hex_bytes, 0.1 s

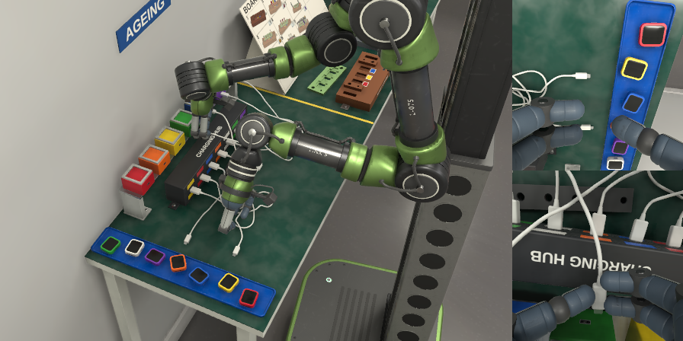R -139 1189 1284, -1 100 -2, -20 -2 -98, 5, tips 0 -11 129, 12 11 130, -12 12 131. L -49 1135 932, -7 100 3, -41 0 -91, 22, tips 0 20 129, 12 -19 130, -12 -19 130. Base. Camera 1292, 0 72 69, 100 0 0

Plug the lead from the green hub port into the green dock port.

7F97FC7F980E81A823FFF800800800800800800800800800800800800800800800D33800800800800800800800800800800800800
